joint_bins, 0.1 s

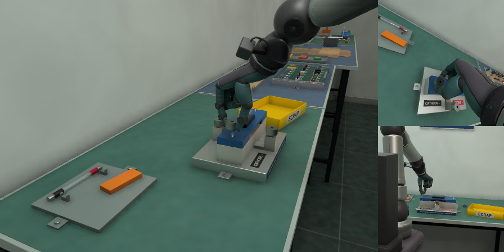R joints -33 16 -27 104 -9 26 25, 566 65 113, 0 0 -100, 99 -17 0, 10, tips 16 29 124, 15 63 125, 6 45 63, -11 43 56, -22 42 51. Torso joints 556. Camera 269 613 346, 56 -75 -36, -80 -60 0

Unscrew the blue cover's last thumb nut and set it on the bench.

138 135 140 119 139 127 109 0 128 128 128 128 128 128 128 128 128 128 128 128 128 128 128 128
